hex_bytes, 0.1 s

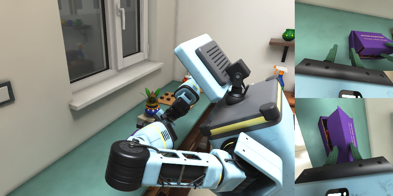R 18 613 954, -69 72 0, -67 -64 38, 38. L -55 590 788, -59 66 46, 62 1 78, 40. Base. Camera 752, 0 40 92, 100 0 0

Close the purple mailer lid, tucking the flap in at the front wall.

7F37AF81D7D58067F9A94800800800800800800A26800800800
